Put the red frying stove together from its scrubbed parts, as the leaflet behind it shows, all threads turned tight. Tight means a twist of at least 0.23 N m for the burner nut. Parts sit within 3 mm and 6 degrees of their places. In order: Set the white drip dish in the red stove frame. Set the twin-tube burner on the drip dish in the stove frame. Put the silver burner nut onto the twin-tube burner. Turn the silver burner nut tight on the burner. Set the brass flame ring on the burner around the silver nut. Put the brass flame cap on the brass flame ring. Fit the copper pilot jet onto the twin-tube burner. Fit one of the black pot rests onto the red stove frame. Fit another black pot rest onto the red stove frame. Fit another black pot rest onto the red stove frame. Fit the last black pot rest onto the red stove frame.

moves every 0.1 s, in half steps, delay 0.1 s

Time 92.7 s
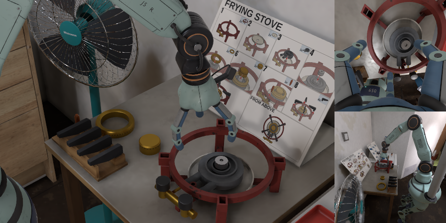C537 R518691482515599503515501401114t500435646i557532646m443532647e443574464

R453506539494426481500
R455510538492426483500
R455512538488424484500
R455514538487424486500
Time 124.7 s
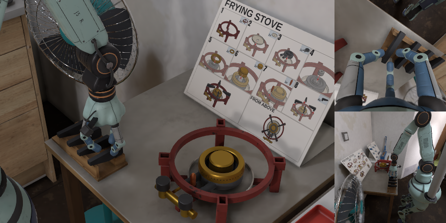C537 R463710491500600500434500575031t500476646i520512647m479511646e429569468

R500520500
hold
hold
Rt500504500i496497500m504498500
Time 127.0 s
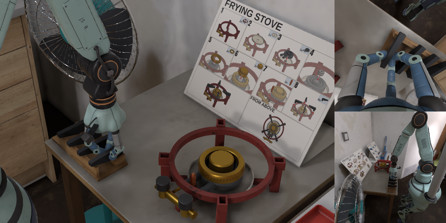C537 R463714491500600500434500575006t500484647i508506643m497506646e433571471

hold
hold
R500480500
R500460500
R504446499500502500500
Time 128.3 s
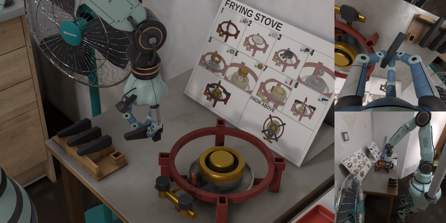C537 R490691485499600499453501588006t500484646i507506643m496506646e429568464

R604486479498526498500
R604488481498526498500
R604492481498524498500
R602494480497524497500
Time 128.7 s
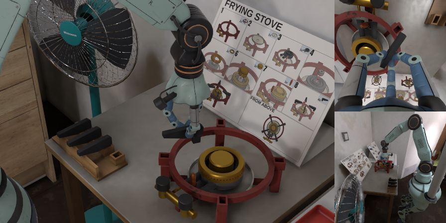C537 R512688480499600497471502596006t500484647i507506643m496506646e442574465

R602494480497524497500
R602496482498524498500t501524486m518479483
R604498479498524498500
R604500479497524497500
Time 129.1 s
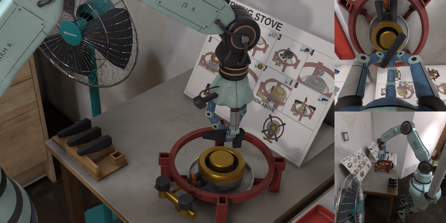C537 R535688476499600495489504599005t500484647i507506643m496506646e457584465

R598504481497524497500
R577510487500518498500
R551512491500512498500
R525508494
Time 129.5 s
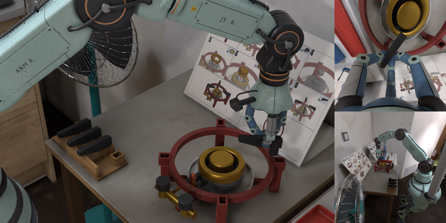C537 R553690472498600494504506600005t500484647i507506643m496506646e471598464

R508504498500502498500t501525485m517479482
hold
hold
hold
hold
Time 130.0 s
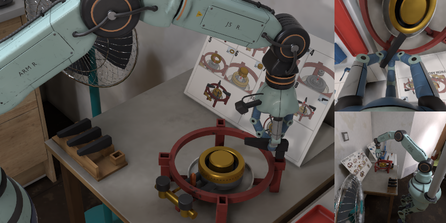C537 R555691471499600494506506600005t500484647i507506643m496506646e473601464

hold
R500502498502502500500
R502506498502504500500t501525485m516478483
R502508498
R500508500
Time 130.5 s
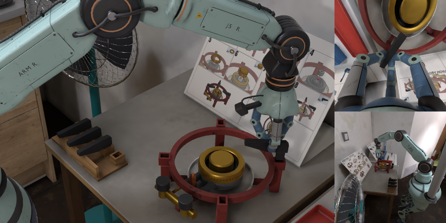C537 R556692471499600495508505600005t500484647i507506643m496506646e473602464

R496508501
R494508499
R498506498
R500506500500500502500
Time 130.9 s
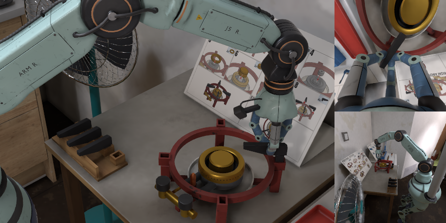C537 R555694471499600495508505600005t500484647i506506643m496506646e473602464

Rt501525484
Rt501526484
Rt501526485m515478484
Rt501526485
R500500500t501526484
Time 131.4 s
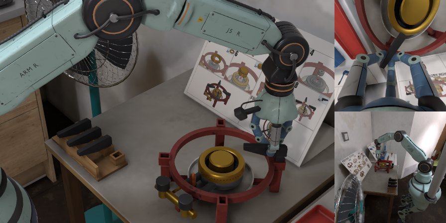C537 R555695471499600495508505600005t500484646i506506643m496506646e474602464

R500512500t501526484
R502524500t501526484
R502520500t501526484
Rt501526484
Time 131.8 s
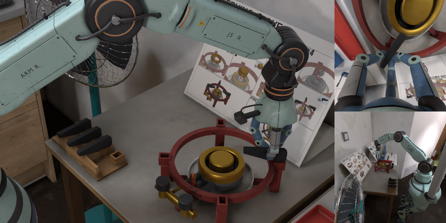C537 R555698471499600495508505600005t500484646i506506643m496506646e475604464

Rt501526484
R500500500t501526484
Rt501526484m514477484
Rt501526484m514477485
Rt501526484
Rt501526484
R500502500t501520489i486490490m514485489
Rt500507497i495496497m504494497
Rt500499500i501500500m499500500
Rt500497500i503501500m497501500
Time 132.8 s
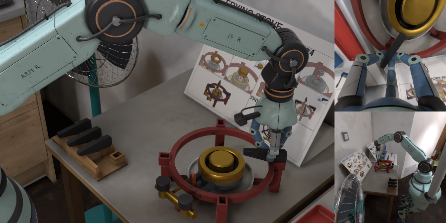C537 R555698471499600495508505600007t500483647i507507644m495506647e475604464

Rt500496500i504502500m496502500
Rt500491499i509504501m484507499
Ri510504502m482507499
Rt500498500i508503502m488504500
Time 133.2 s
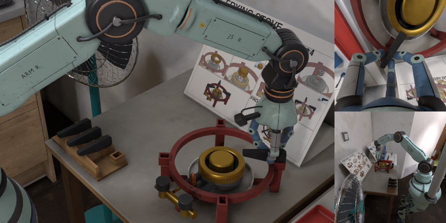C537 R555698471499600495508505600022t500476646i513509644m486510646e475604464

R500496500m496500501
R500476500t500503500i503501501m501499501
R498454500
R488454503501498496500t500501500
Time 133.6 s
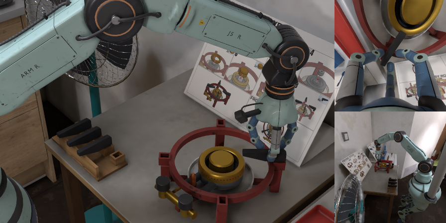C537 R556695471499600495508505600031t500476646i519512646m479512647e475604464

R475468506502494491500
R451484511504490483500
R430494517507486476500
R416500520506482472500
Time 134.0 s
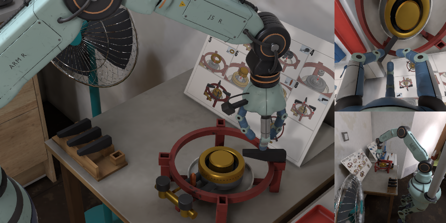C537 R548689473509600498503502600031t500477647i520512646m479512647e466593463

R414504519506480470500
R406510520506480470500
R400514522505480474500
R399514524502478481500
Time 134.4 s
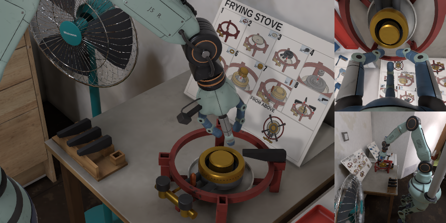C537 R530690478530595505487498599031t500477647i520512646m480512647e446576463

R397516526501478485500
R397518526499478494500
R397518526497476503500
R400516528494476510500
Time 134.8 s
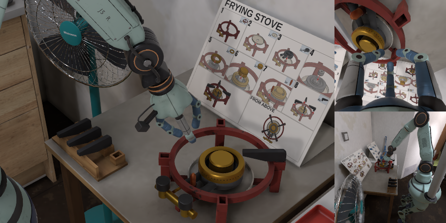C537 R508693484537592511471500596031t500477647i520512646m480512647e431568462

R402516528493478516500
R406518527491478523500
R410518528488478527500
R412518527486480528500
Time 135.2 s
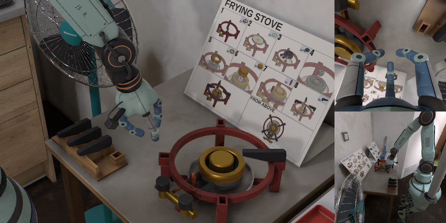C537 R486697490524596511455502589031t500477647i520512646m480512647e424566462

R410518528486480528500
R408520528487478525500
R408522528488478521500
R421524523493482514500
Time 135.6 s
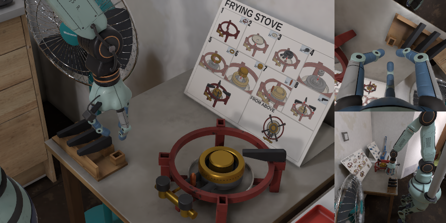C537 R468701495507600503443501582031t500477647i520512646m480512647e423566465

R440522517496486509500
R469516509499492504500
hold
R500502500
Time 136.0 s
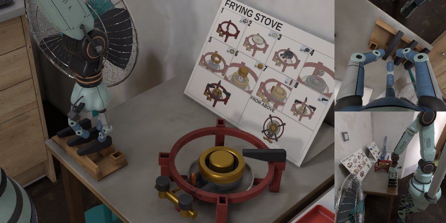C537 R455705499501600500434500575031t500477647i520512646m480512647e423567468

hold
hold
hold
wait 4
R502516502
